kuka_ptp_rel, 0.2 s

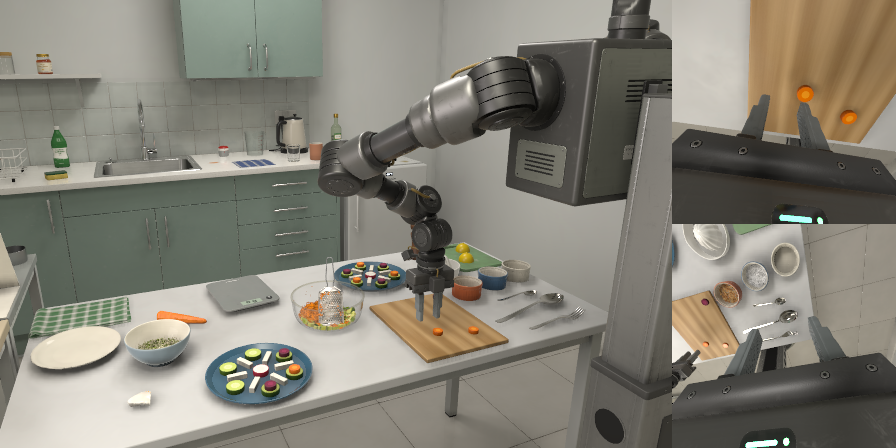R joints 111 35 -117 110 -71 11 -14, 500 -259 372, 0 0 -100, -3 -100 0, 60. L joints 63 30 -114 112 -62 -35 -15, 332 206 75, 0 0 -100, -5 -100 0, 36. Torso joints 896. Base. Camera -655 866 665, 88 -37 -29, -39 -92 -1

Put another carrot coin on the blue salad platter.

R: PTP_REL {A1 -0.03, A2 -0.14, A3 0.02, A4 -0.03, A5 -0.01, A6 0.00, A7 0.10}
L: PTP_REL {A1 -0.78, A2 -4.03, A3 0.61, A4 -2.31, A5 -1.26, A6 0.19, A7 3.72}
